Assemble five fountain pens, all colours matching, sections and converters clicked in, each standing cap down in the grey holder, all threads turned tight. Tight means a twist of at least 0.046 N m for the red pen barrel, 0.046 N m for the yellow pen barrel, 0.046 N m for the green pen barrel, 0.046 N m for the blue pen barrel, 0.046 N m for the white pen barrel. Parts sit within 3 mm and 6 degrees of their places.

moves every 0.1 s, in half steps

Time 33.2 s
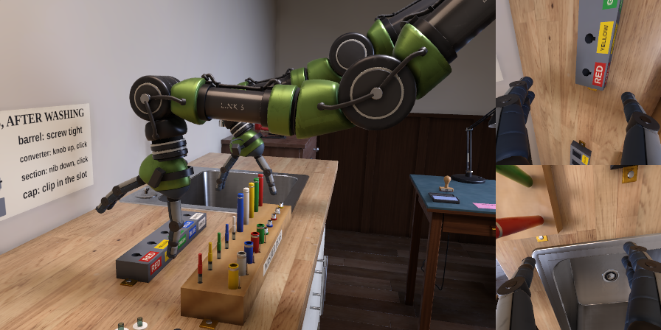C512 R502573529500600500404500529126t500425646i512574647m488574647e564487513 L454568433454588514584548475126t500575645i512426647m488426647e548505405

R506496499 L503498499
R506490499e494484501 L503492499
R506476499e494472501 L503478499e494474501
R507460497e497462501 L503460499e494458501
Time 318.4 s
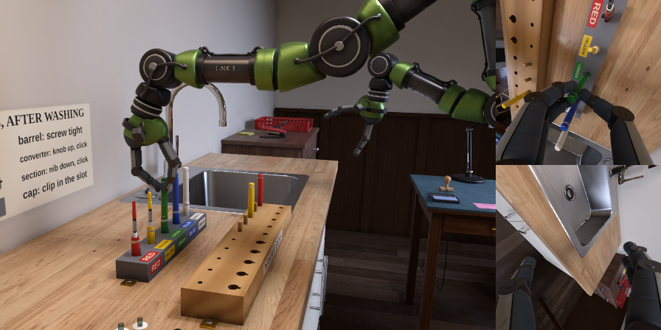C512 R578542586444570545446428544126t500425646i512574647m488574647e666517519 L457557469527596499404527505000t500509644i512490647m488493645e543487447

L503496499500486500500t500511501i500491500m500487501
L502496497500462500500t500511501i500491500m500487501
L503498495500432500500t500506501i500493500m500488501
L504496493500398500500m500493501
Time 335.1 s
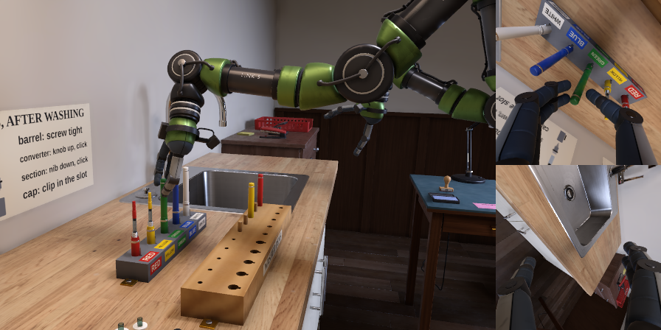C512 R578542586444570545446428544126t500425646i512574647m488574647e666517519 L459557468468593515537528411022t500520645i512481647m488481646e553497449

L504496505510372487500
L505496503512372489500
L505498503512370491500
L502496504514370492500
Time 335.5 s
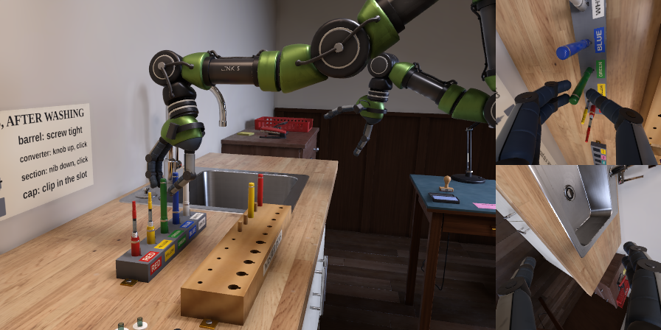C512 R578542586444570545446428544126t500425646i512574647m488574647e666517519 L460557469469595498588528461022t500520645i512481647m488481646e543486451

L501496503516370493500
L501496503517372492500
L502496501520378491500
L502494501521388489500
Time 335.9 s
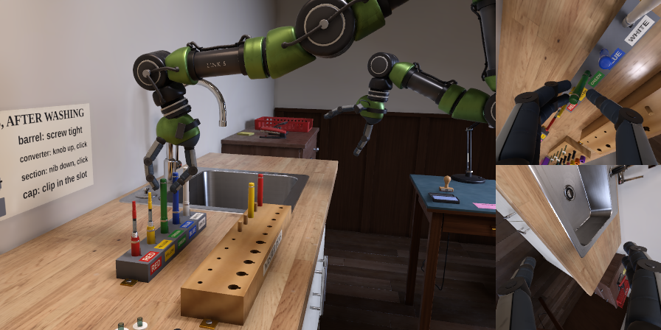C512 R578542586444570545446428544126t500425646i512574647m488574647e666517519 L459557470479597487592524531022t500520645i512481647m488481646e536478450

L501492498519410493500
L500486500515434495500
L503472499508456498500
L506460501506470499500
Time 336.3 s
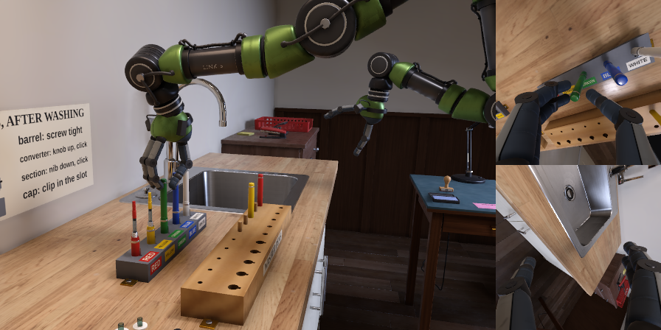C512 R578542585444570545446428544126t500425646i512574647m488574647e666517519 L459555470488599488570517569022t500520645i512481647m488481646e536479446

L519456507500474500500
L537460513500466500500
L567470528497444501500
L594478537497418501500
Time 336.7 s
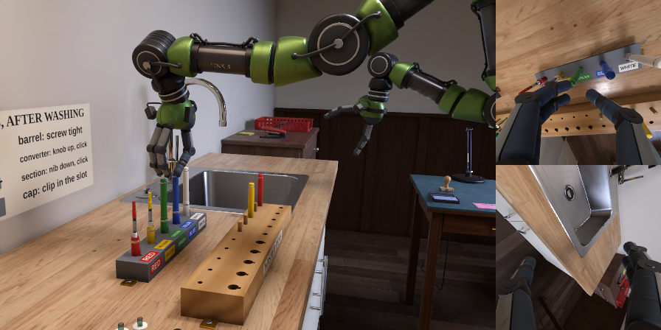C512 R578542586444570545446428544126t500425646i512574647m488574647e666517519 L464549472491599486556517581022t500520645i512481647m488481646e543489445

L612488546497394501500
L620496549497380501500
L624506551498372499500
L623514553498372499500
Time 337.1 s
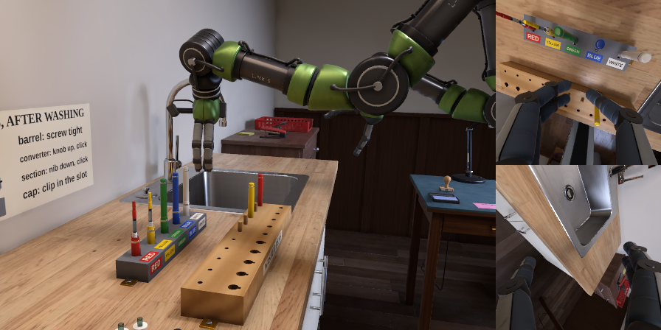C512 R578542586444570545446428544126t500425646i512574647m488574647e666517519 L482548479501598481497519598022t500520645i512481647m488481646e563505446

L618524549498380499500
L610532547500394500500
L587540535500418500500
L561546524500442500500
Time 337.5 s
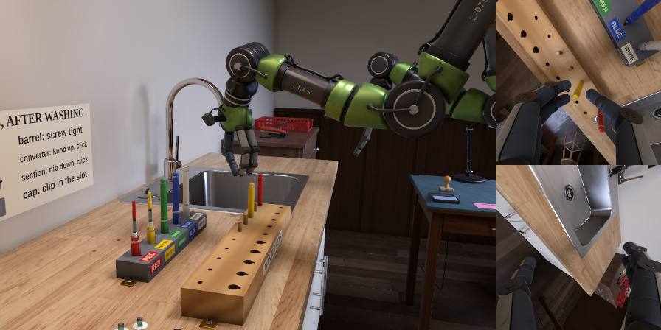C512 R578542586444570545446428544126t500425646i512574647m488574647e666517519 L500552487512598485441520578022t500520645i512481647m488481646e580514445

L535550512498468499500
L516550505
L506542501500494500500
L503530499
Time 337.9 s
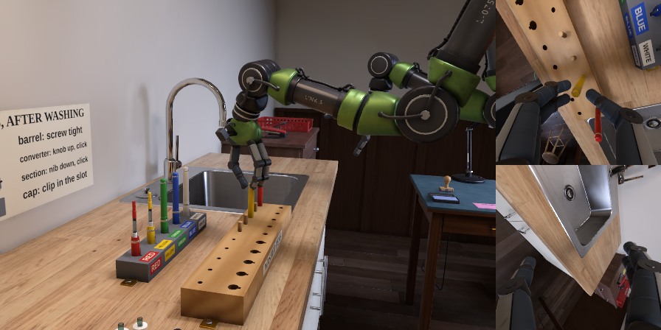C512 R578542586444570545446428544126t500425646i512574647m488574647e666517519 L504560489515598486430520569022t500520645i512481647m488481646e584515445

L503516499
hold
hold
L501500498
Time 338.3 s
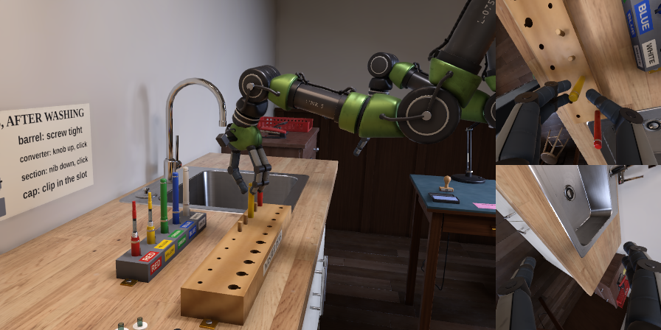C512 R578542586444570545446428544126t500425646i512574647m488574647e666517519 L504562489514598486430520568022t500520645i512481647m488481646e584515444

L501500498
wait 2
Lt500496500i500505500m500504500
L502500497t500495500m500505500
Lt500495500i500506500
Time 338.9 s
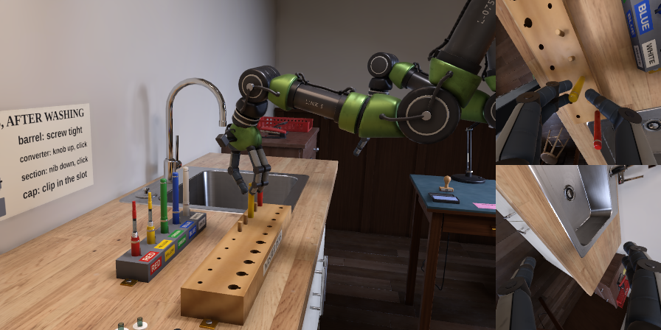C512 R578542586444570545446428544126t500425646i512574647m488574647e666517519 L504563489514598486430520568017t500517646i512484647m488483647e584515444

Lt500495500i500506500m500505500
Lt500495500i500506500m500505500
L501496498t500495500i500506500m500505500
L501492498t500495500i500506500m500505500
